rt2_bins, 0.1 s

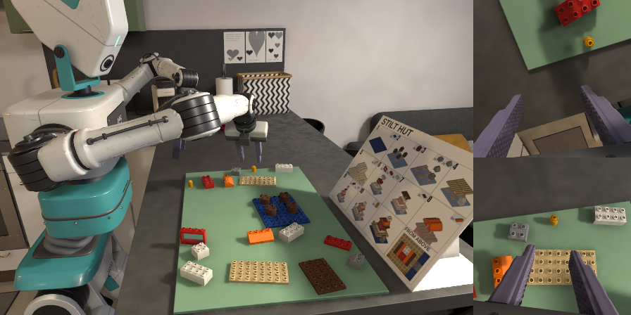R 526 162 999, 17 50 -85, 95 -33 0, 47. L 280 237 1013, -18 3 -98, -18 -98 0, 79. Base. Camera 353 -867 1415, 11 92 -37, 99 -13 -2

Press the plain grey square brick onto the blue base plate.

0 118 144 121 128 128 128 161 128 128 127 128 129 127 97 128 128 128
